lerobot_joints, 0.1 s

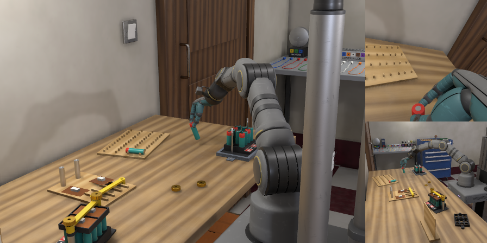R joints 52 48 3 60 34 42 -23, 527 -407 83, 24 29 -93, 77 -64 0, 7, tips 13 24 104, 13 50 105, 6 38 53. Torso joints 461. Base. Camera -256 895 573, 51 -81 -30, -85 -53 -3
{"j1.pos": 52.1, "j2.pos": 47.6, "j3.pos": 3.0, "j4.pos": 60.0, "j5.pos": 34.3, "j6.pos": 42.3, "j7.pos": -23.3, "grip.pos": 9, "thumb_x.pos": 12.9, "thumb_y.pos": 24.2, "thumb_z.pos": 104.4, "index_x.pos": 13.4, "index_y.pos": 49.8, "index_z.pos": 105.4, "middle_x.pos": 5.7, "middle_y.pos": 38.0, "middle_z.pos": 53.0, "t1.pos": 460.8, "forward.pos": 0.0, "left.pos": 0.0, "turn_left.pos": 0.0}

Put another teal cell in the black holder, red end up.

{"j1.pos": 58.2, "j2.pos": 42.0, "j3.pos": 5.7, "j4.pos": 61.2, "j5.pos": 38.8, "j6.pos": 49.8, "j7.pos": -23.1, "grip.pos": 0, "thumb_x.pos": 14.3, "thumb_y.pos": 35.8, "thumb_z.pos": 101.5, "index_x.pos": 15.0, "index_y.pos": 39.1, "index_z.pos": 101.8, "middle_x.pos": 5.6, "middle_y.pos": 37.4, "middle_z.pos": 53.6, "t1.pos": 460.8, "forward.pos": 0.0, "left.pos": 0.0, "turn_left.pos": 0.0}
